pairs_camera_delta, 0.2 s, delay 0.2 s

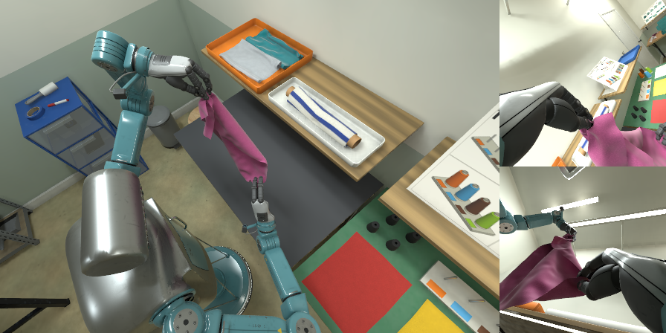R 29 50 804, -2 -93 37, -16 -37 -92, 0, tips 14 51 120, 22 53 124, 4 57 126. L -115 -184 598, 59 43 68, -80 24 55, 0, tips 12 -41 125, 22 -47 125, 3 -50 127. Base. Camera 1073, -13 -49 -86

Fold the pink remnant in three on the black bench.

R: position x=+15 y=+24 z=+7 rotation rx=-10.9 ry=-1.4 rz=+5.7 thumb thumb_x=+5 thumb_y=+20 thumb_z=-11 index index_x=-3 index_y=-18 index_z=-9 middle middle_x=+1 middle_y=-11 middle_z=-6 | L: position x=+5 y=+7 z=+39 rotation rx=-1.0 ry=-3.4 rz=-4.3 thumb thumb_x=+8 thumb_y=-38 thumb_z=-20 index index_x=-4 index_y=+22 index_z=-12 middle middle_x=+2 middle_y=+16 middle_z=-9 | base forward=+0 left=+0 turn_left=+0.0
